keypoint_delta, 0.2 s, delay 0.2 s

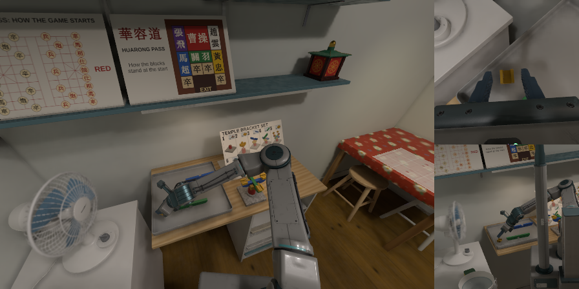R -257 678 417, -61 75 23, 35 0 94, 47. Base. Camera 746, 0 60 80, 100 0 0

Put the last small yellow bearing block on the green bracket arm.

R488538505 B500500500
